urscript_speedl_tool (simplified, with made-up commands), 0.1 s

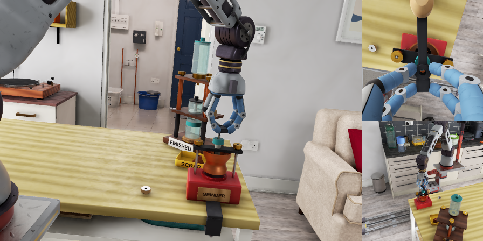R 134 239 856, 0 100 2, 98 -1 19, 16, tips 19 -15 146, 18 17 146, -18 16 146, -18 -16 146. Base. Camera 454, 3 26 96, 100 -10 0

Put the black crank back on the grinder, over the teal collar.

speedl(in_tool([-0.002, -0.001, 0.022, 0.00, 0.00, 0.00]), a=5)
rq_move(252)
set_thumb([0.000, 0.000, 0.000])
set_index([0.000, 0.000, 0.000])
set_middle([0.000, 0.000, 0.000])
set_ring([0.000, 0.000, 0.000])
set_base([0.000, 0.000, 0.00])
